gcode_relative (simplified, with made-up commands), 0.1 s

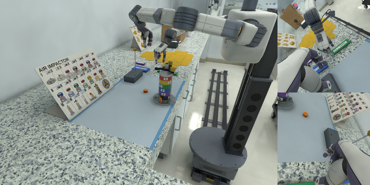R 540 -110 114, 0 0 -100, 66 75 0, 37, tips 15 11 125, 15 82 125, 6 44 74, -10 40 66, -21 39 60. L 611 57 280, -1 0 -100, 30 96 0, 37, tips 15 -21 124, 23 -73 125, 6 -73 125, -10 -40 66, -21 -39 59. Base. Camera 390 1183 567, 21 -84 -49, -97 -24 0

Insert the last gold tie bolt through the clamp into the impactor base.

T1 G91 G1 X0.0 Y0.0 Z0.0 A0.0 B0.0 C0.0 S36.7
T2 G91 G1 X9.5 Y-8.9 Z-0.5 A0.1 B-0.1 C4.0 S36.9
